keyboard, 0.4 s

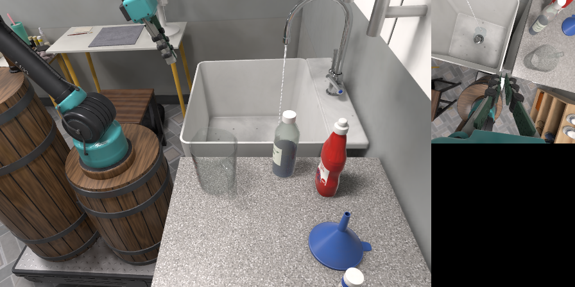R -145 345 719, 31 95 -1, -1 -1 -100, 9. Camera 961, -5 68 73, 100 7 0

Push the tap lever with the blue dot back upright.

> d83 f41 w33 q2 l9 x9
